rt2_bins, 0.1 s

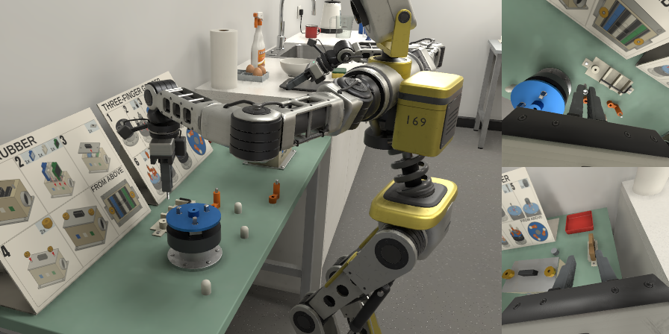R 471 -286 205, 75 32 -58, 39 -92 0, 37. L 368 451 130, 1 0 -100, 57 -82 0, 9. Base. Camera -350 1177 603, 51 -76 -39, -83 -56 1

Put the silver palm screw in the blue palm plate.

0 128 128 128 128 128 128 168 115 133 137 128 128 128 254 128 128 128
